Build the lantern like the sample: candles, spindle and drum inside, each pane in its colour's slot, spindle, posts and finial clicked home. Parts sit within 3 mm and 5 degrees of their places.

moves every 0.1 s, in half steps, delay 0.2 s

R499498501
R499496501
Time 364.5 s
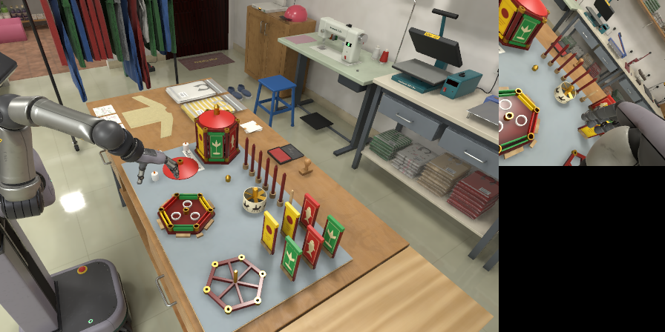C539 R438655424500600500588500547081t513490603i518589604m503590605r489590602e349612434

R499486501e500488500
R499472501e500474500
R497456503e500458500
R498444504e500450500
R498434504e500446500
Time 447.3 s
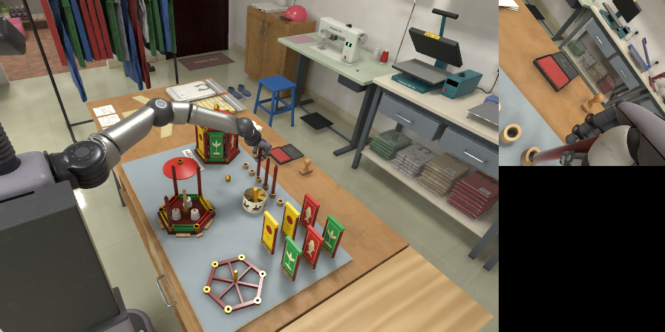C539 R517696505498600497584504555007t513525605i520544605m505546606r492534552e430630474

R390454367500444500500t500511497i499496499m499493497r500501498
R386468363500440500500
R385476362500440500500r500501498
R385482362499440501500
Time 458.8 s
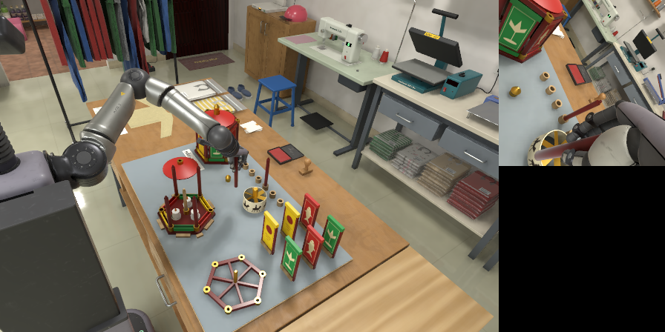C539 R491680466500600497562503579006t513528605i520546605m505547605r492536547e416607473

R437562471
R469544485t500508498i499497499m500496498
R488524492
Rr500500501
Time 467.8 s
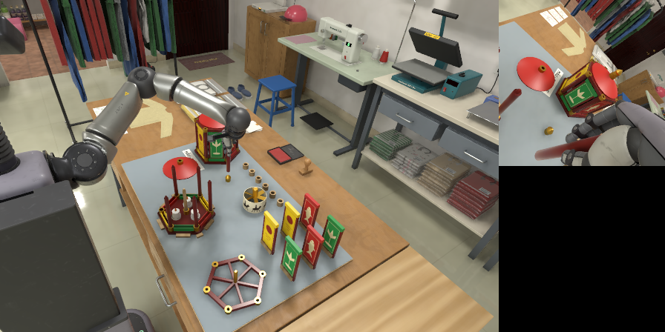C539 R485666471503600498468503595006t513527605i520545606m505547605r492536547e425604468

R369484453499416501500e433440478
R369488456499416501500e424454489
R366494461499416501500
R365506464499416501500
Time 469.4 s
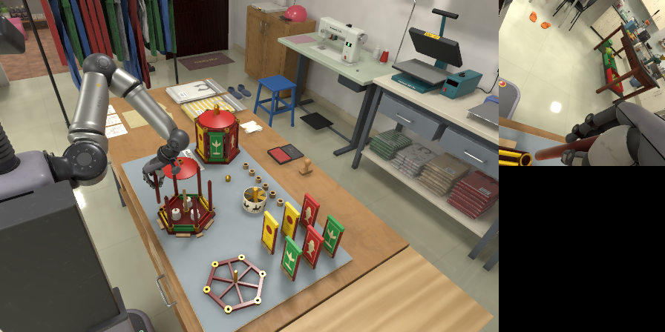C539 R426691454504600502400504497006t513527605i520545606m505547605r492536547e395597471

hold
R500516500499500496500
R500534500500500492500t500511497i498495498
R500544500
R499542499
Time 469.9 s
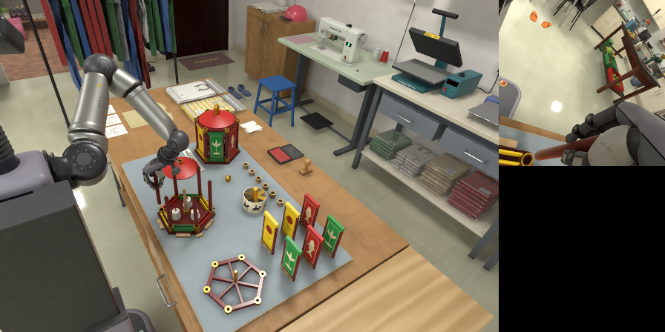C539 R426693454505600501400505497006t513527605i520545606m505547605r492536547e395597471

R499536499
R499534499
R499534499
R499538499e529518508
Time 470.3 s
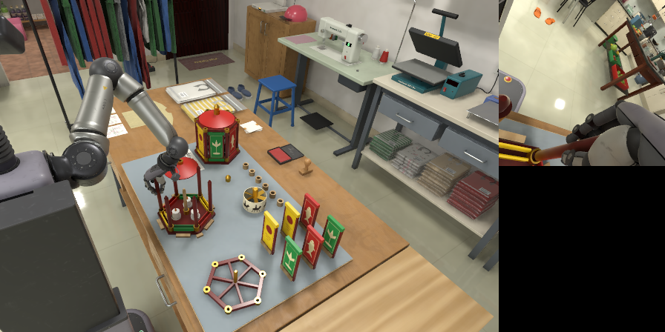C539 R426700454507600502400507497006t512527605i520545605m505547605r492536547e398601473

R499540499t500508498i500496499m500497499
R499538499
R497530500t500509498
R499526501t501511497m500496499
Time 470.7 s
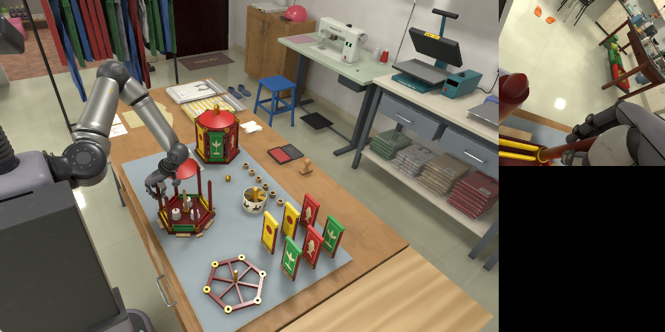C539 R426705454507600502400507497006t512527605i520545605m505547605r492536547e402604474

Rt502513496i499497498m500497498
hold
Rt501514496m500497498
hold
R501518501t501507499i499499500m500498500
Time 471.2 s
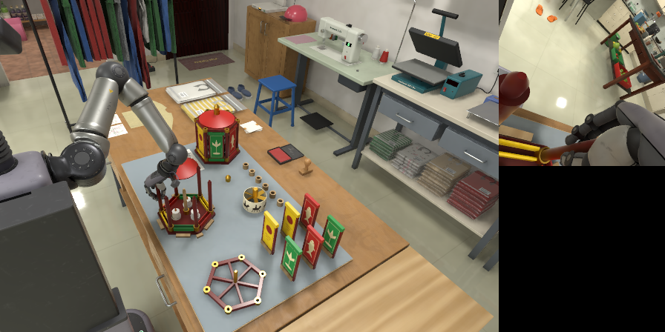C539 R426706454509600502400509497006t512525605i520543604m505545604r492536547e402604475

R501510501t500499500i500500501m500500501
R501504501t500498500i500501500m500502500
R501500501t500497500i500503500m500503500
R503488500t500497499i500504499m500504499
R503468500t500494499i501512500m500509500r500499502
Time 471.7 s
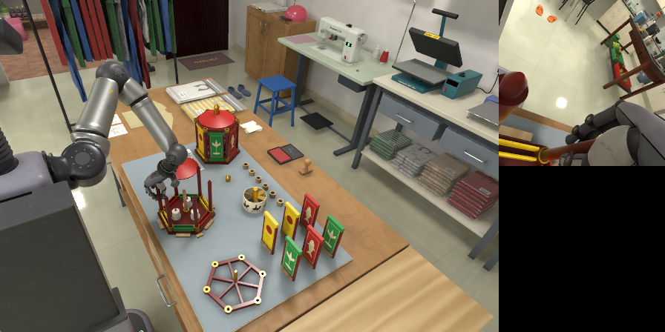C539 R426706454508600502400509497010t512523605i520544605m505546605r492536547e402604475

R501436499t500493499i500512500m500510500r500499504
R499400499t500496500i500510501m500508501r500499504
R499378499t500497500i500508501m500508501r500499505
R503372500500502500500t501500500r500499504
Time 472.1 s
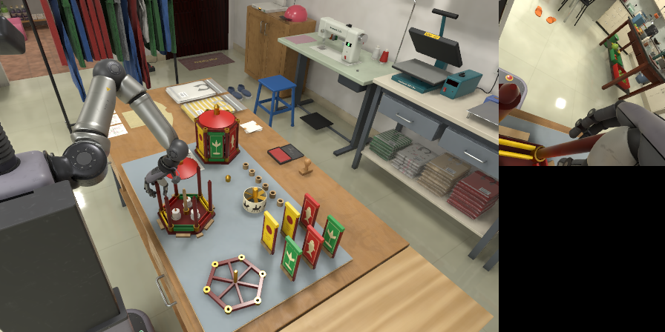C539 R427700454508600502400508497026t512517604i520555605m505555605r492535550e400602473

R527384505499514501500t500501500r500499504
R567408514499532501500
R610436521498550504500
R643466528498564504500e626512506
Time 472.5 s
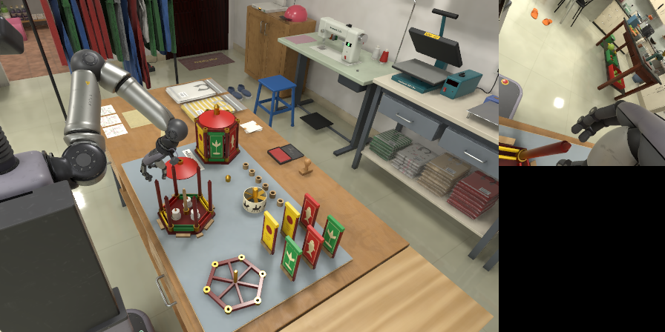C539 R428681455508600502400508500032t513516604i520561606m505561605r492534555e390594468

R659490530501572504500
R665506530501576504500
R665516530503578503500
R666522531503578503500
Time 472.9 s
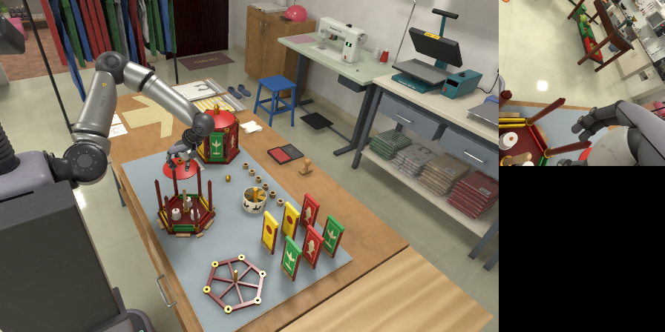C539 R451675459505600499406505534032t512517605i520561606m505562605r492534555e405594468

R666530531501578501500
R666536531503578503500
R663544531504576502500e612572459
R659554532504574502500e606580453
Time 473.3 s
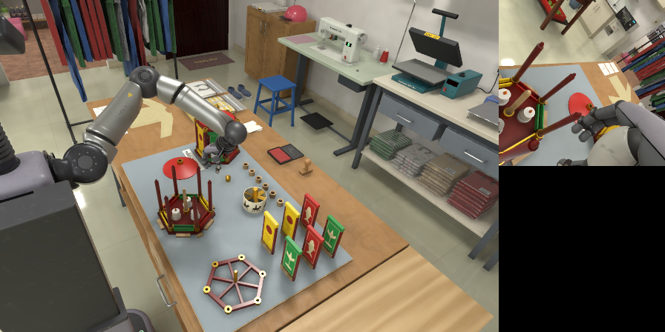C539 R477679464502600498428503570032t512517605i520561606m505562605r492534555e427603466

R646570531504570502500e594586451
R629586527503562500500
R600592522504548499500
R563586515503532497500
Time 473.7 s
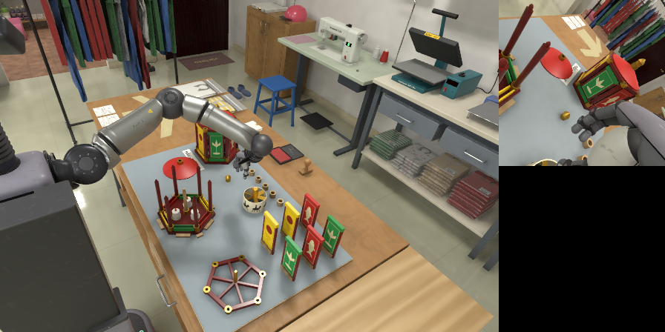C539 R502688469499600498461501592032t512517605i520561606m505562605r492534555e445615459

R532564508503518497500
R513536505
hold
R499504501
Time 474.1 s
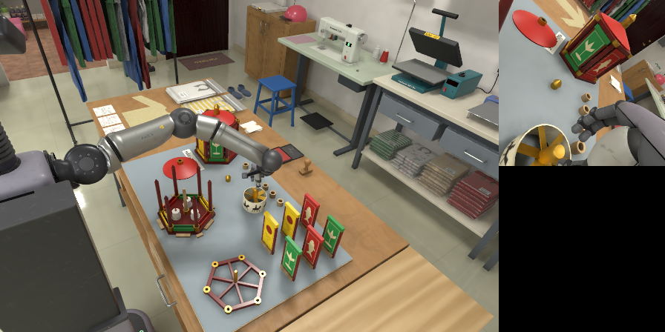C539 R513701471499600500478500598032t512517605i520561606m505562605r492534555e454627453

hold
hold
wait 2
R496514501
R494532503t500505500i500495500m500495500
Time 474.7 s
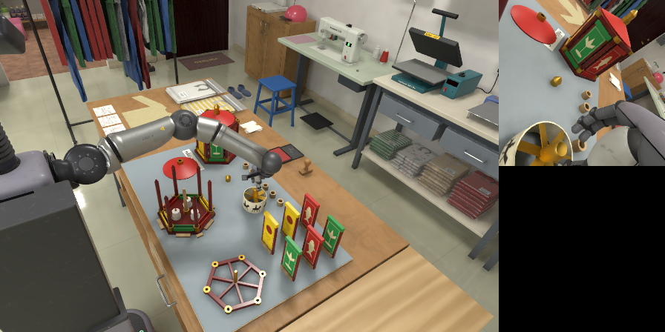C539 R514702472500600500479500598032t512517605i520561606m505562605r492534555e454629452

R494544503t500506500i500494500
R494542503t500506500i499493500m500495500
R496528501t500505500i499493500m500495500
Rt500504500i500493500m500495500
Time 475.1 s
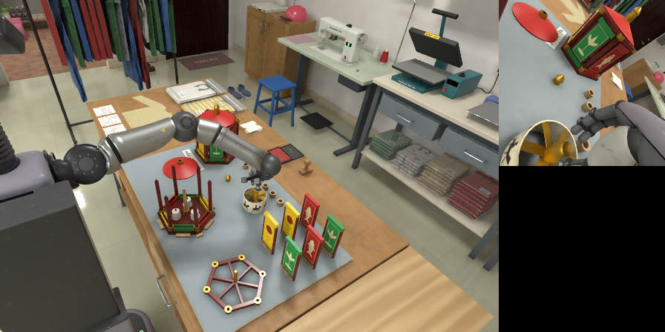C539 R513706472500600500479500598026t512520605i520558606m505558606r492534555e455630452

Rt500502500i500493500m500495500
R497500500t500499500i500499500m500494500
R497500500i499500499m500494500
Rt501503499i499496498m500499499
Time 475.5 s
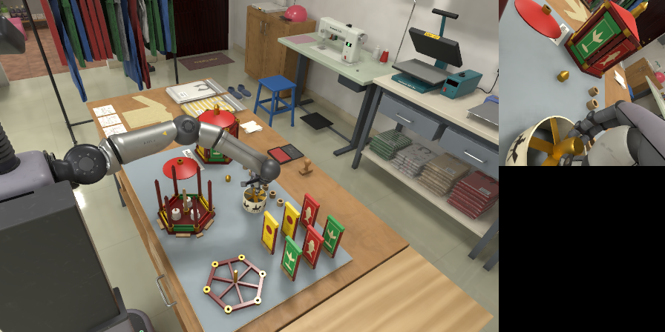C539 R513710472500600500479500598017t512523605i520552606m505553606r492534555e455632451

Rt501510498i499493498m500499498r500500499
Rt501515496i499491498m500497497r500500497
Rm500496498
Rt502513497
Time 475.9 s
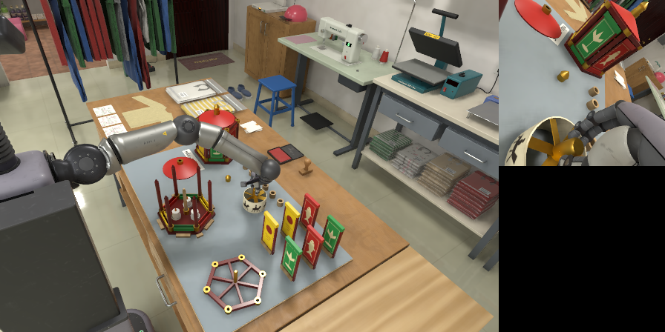C539 R513710472500600500479500598016t512522605i520550605m505551605r492534555e456632451

R497490500r500500498
R497480500r500500498
R497456500r500500498
R497432500i498491497m500495498r500500498
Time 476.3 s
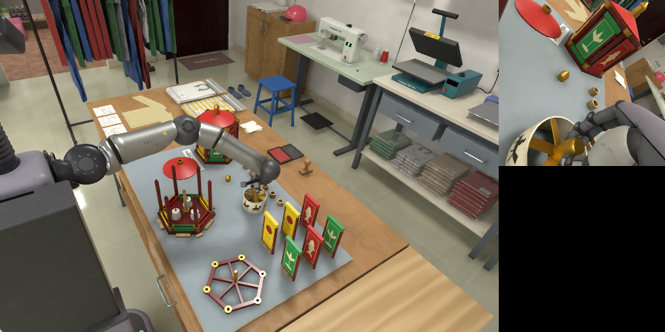C539 R513710472500600500479500598014t512524605i520550606m505551605r492534552e455632451

R493398498t502513496r500500498
R485372498r500501498e469434523
R466354493500498500500t502514496r500501498
R448350488500496500500
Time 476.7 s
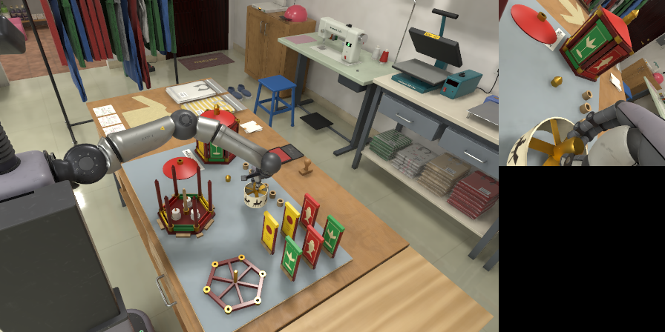C539 R513701472500600500479500598014t512524605i520550606m505550605r492534550e453628453

R423358479500494500500t502515496i498490497m500494498r500501499
R402372474500492500500r500501499
R379394470499490501500
R365412467499490501500t502516495r500501499
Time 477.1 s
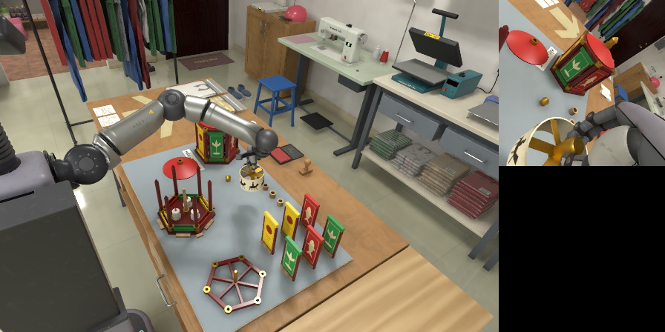C539 R507678470500600500477500597014t512524605i520550606m505550605r492535548e445614459

R354432464499488501500e387432529
R346448461499488501500e384428513
R342470459500488503500e383430500
R342492459500488503500e387446499
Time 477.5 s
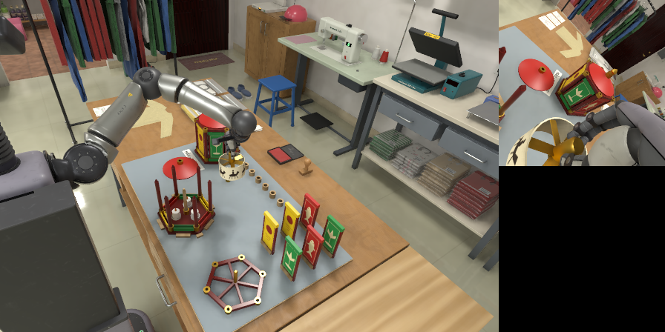C539 R487662465500600500473500596014t512524605i520550606m505550605r492536547e428601465

R351530461500488503500
R370566466499488501500
R402602474
R435620484499494501500
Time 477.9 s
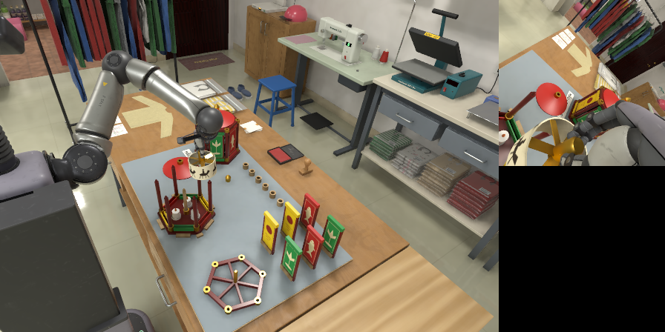C539 R463660459500600501467499594014t512524605i520550606m505550605r492536547e410592465

R464610490
R482586492
R492552497
hold
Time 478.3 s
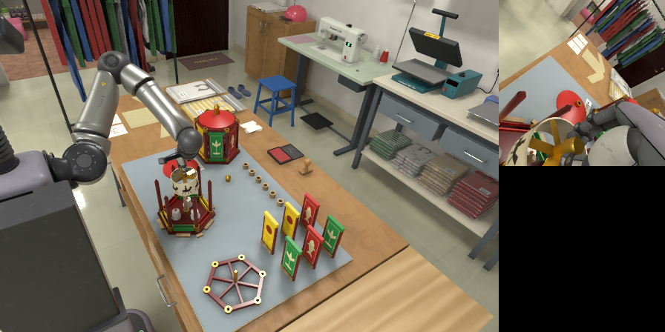C539 R450677456500600500463500593014t512524605i520550606m505550605r492536547e408594467

hold
hold
hold
R500500497501500504500
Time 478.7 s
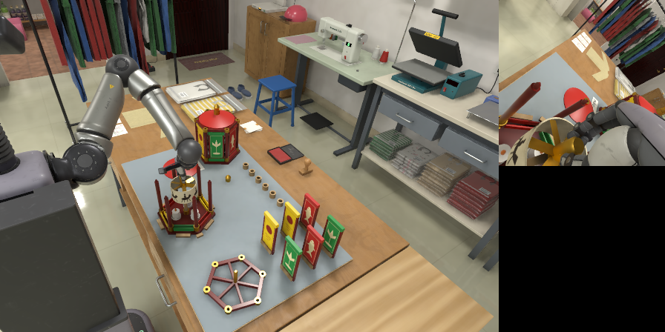C539 R449683456499600500463500593014t512524605i520550606m505550605r492536547e412596468

R503502494503500509500
R503512494
R503522497503500506500
R500530500
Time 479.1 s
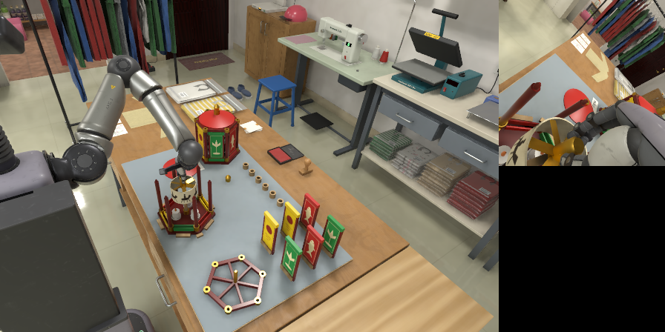C539 R449684455497600501463498593014t512524605i520550606m505550605r492536547e413596468

R497532500
R497536500
R497536500
R499526499
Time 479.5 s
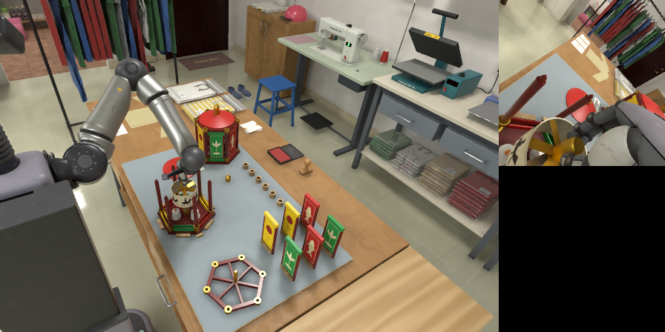C539 R450689455495600502463497593014t512524605i520550606m505550605r492536547e418598468

R499514499
hold
hold
hold
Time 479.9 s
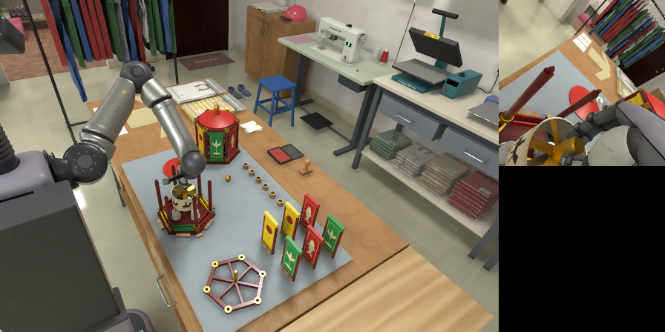C539 R450692455495600502463496593014t512524605i520550606m505550605r492536547e421600468

hold
Rt501508498i499495498m500497499
R497500500t499500500i500499500m500499500
R497498500t500499500i500502500m500502500
R497496500t500498500i500503500m500503500
R499482499t500497500i499504500m500504500
R499464499t501493500i500511499m500508500r500499502
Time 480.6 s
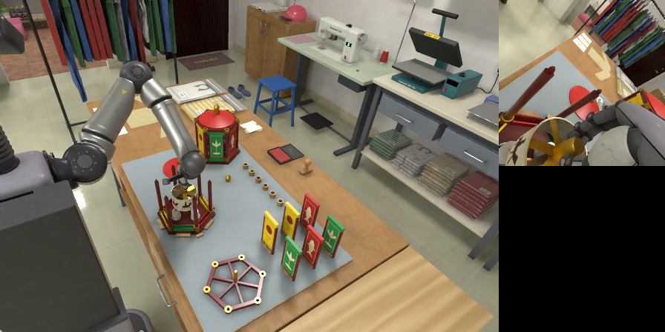C539 R449693455495600502463497593016t512522605i520551607m505551605r492536547e421600468

R499438499i500510499m500508500r500499504
R497420500t501497500i500507499r500499504
R497420500i500502500r500499505e452470493
R497432500t500501500r500499504
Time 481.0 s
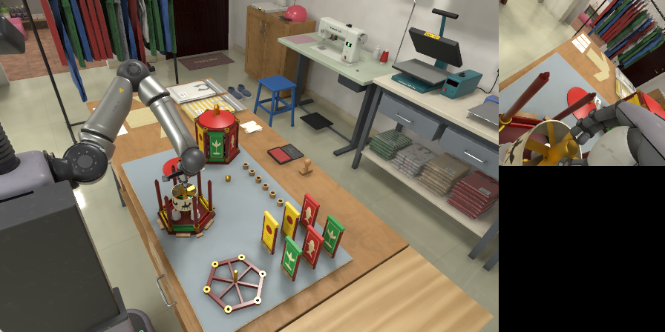C539 R450688455495600502463497593029t512517605i520560606m505558605r492536548e418599468

R497456500i500499500r500499504
Rr500499503
hold
hold
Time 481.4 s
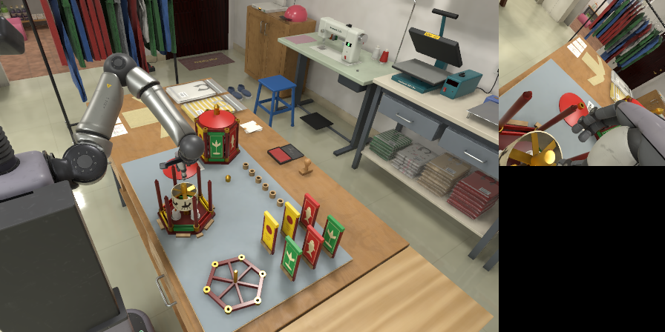C539 R449677455495600502463497593032t513517605i520562606m505561605r492534554e411595467

hold
B497500500
B489500500
B476500500
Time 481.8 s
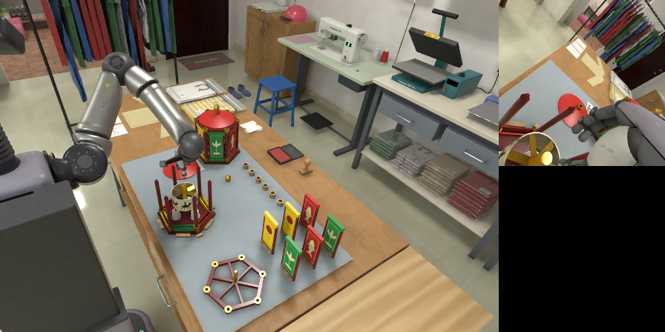C539 R449676455495600502463497593032t513517605i520561606m505561605r492534555e410594467

B463499501
B451499501
B443499501
B437500500
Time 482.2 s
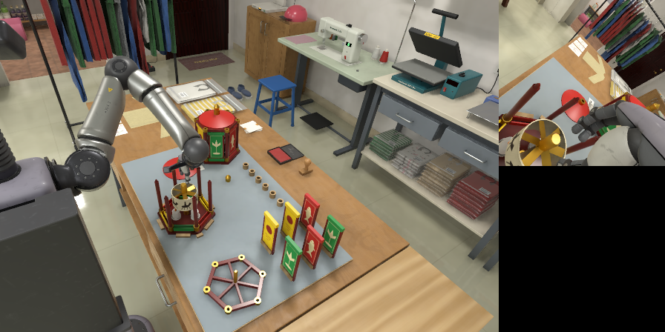C539 R455676447495600501463497593032t513517605i520561606m505561605r492534555e415594460

B434500500
B433500501
B435499501
B440499501
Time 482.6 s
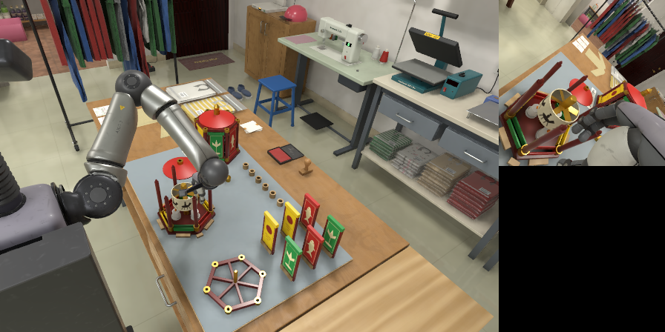C539 R469676424495600502463497593032t513517605i520561606m505561605r492534555e428594438

B447499500
B456499500
B468500500
B481500501
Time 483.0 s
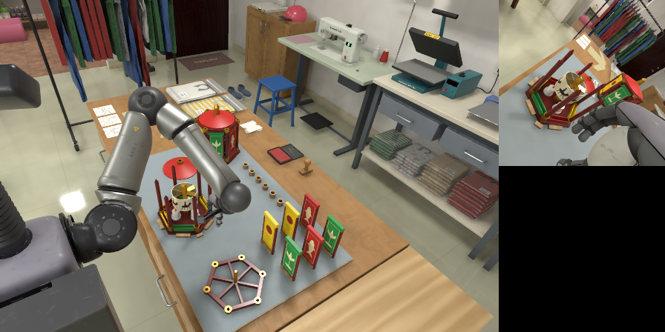C539 R483676403495600502462496593032t513517605i520561606m505561605r492534555e442594417

hold
hold
hold
hold
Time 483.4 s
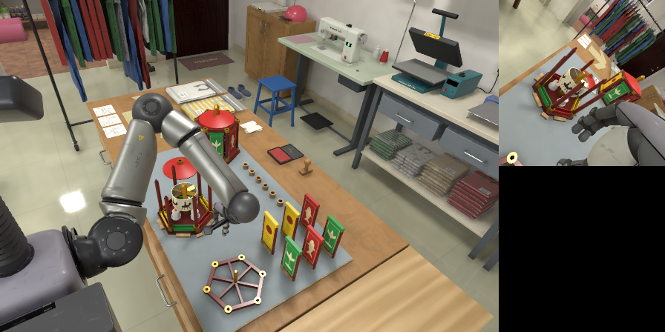C539 R486676398495600502462496593032t513517605i520561606m505561605r492534555e447594409

hold
hold
hold
hold
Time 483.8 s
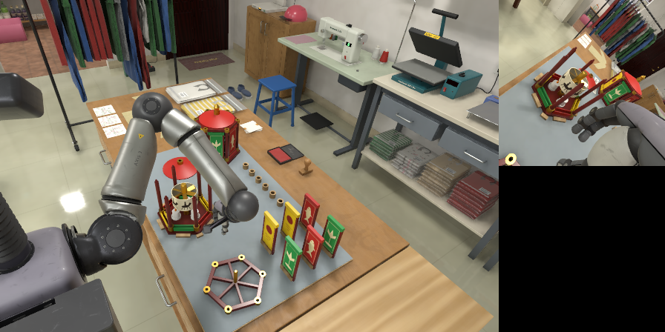C539 R486676398495600502462497593032t513517605i520561606m505561605r492534555e447594409

R508498506500510500500t500503500i500499500m500499500
R521496513500524500500t500507499i500496499m500497499r500500499
R537496523499542499500t500504499i500498499m500498499r500501500
R551494532500558497500t500500499i500499500m500499500r500501500
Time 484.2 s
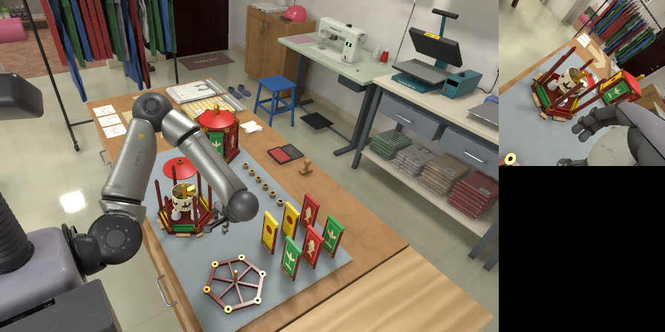C539 R487676399495600502464497593030t513518605i520561605m505561605r492534555e447594409

R562494538499568496500t500498500r500500501
R568492541499574496500
R571492544497578497500
R571492544499578499500
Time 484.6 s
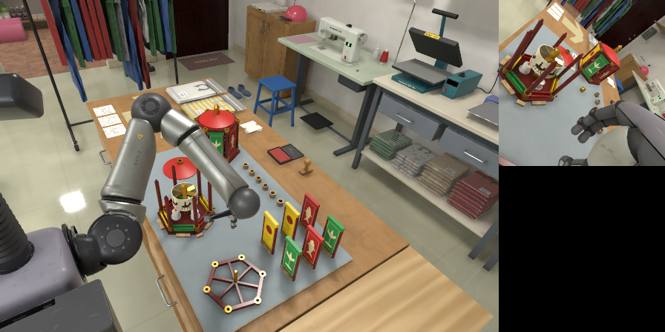C539 R495675404497600502495498600027t513520604i520559605m505559605r492534556e446595410

R571494544499578499500
R571496544500578497500
R571502544497578497500
R569510542497578497500
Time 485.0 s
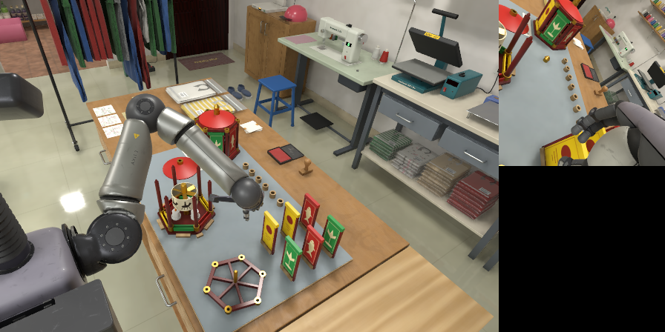C539 R507675411498600502537499593027t512520604i520559605m505559605r492534556e442597412

R568524543499576499500
R562540540499570499500
R547552530500554497500
R530554518499536499500
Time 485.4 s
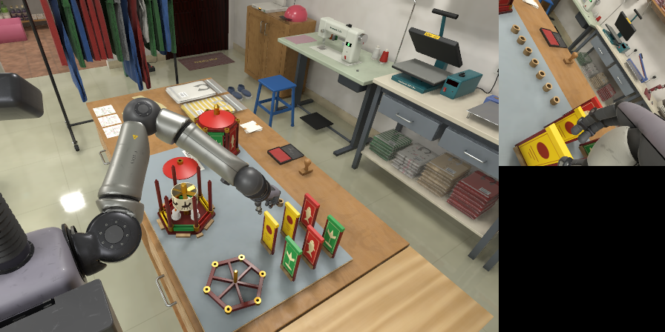C539 R518677418499600501572500569027t512520604i520559605m505559605r492534556e439601415

R515540508
hold
hold
hold
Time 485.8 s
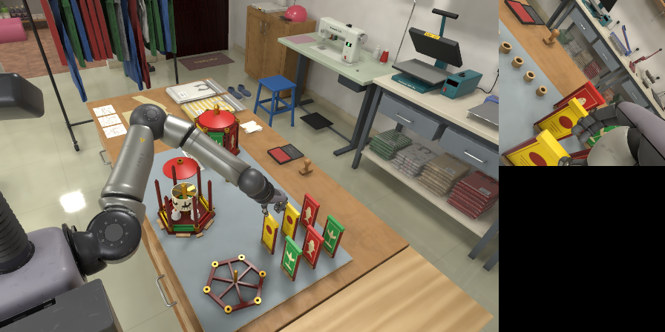C539 R524685421500600500585500553027t512520604i520559605m505559605r492534556e441606418

hold
R497514497501500499500
R497530497t500503500i500496500m500496500
R497540497t500504500i500495500m500495500
R499540499i500495500m500495500
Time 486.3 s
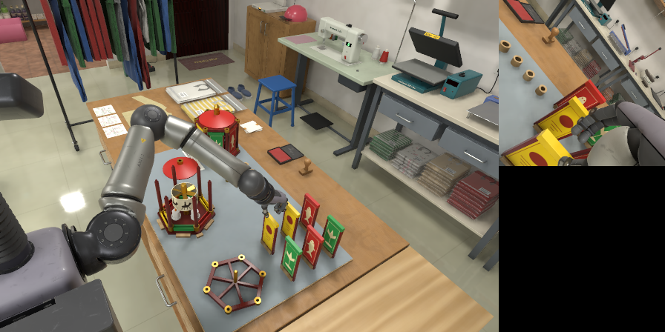C539 R524686421500600500585500553027t512520604i520559605m505559605r492534556e441607418

R499526499t500504500i500495500m500495500
R499514499i500495500m500495500
Rt500503500i500495500m500495500
Rt500503500i500494500m500495500
